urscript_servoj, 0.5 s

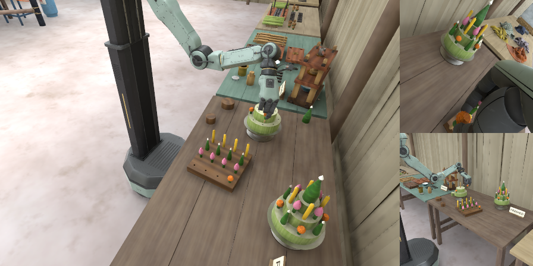R joints 0 37 76 -34 -96 59, 748 -103 234, 0 0 -100, 37 -93 0, 8, tips 20 38 149, 21 76 150, 8 53 79, -14 50 71. Torso joints 713. Base. Camera 864 -994 847, -34 67 -66, 88 47 2
servoj([-0.0071, 0.6467, 1.3207, -0.5990, -1.6786, 1.0366])
rq_move(238)
set_thumb([0.020, 0.038, 0.149])
set_index([0.021, 0.076, 0.150])
set_middle([0.008, 0.053, 0.079])
set_ring([-0.014, 0.050, 0.071])
set_torso([0.713])
set_base([0.000, 0.000, 0.0000])

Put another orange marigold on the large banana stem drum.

servoj([-0.1999, 0.8404, 0.9239, -0.6439, -1.6812, 1.3936])
rq_move(255)
set_thumb([0.020, 0.043, 0.148])
set_index([0.022, 0.071, 0.149])
set_ring([-0.013, 0.050, 0.071])
set_base([0.000, 0.000, 0.0002])
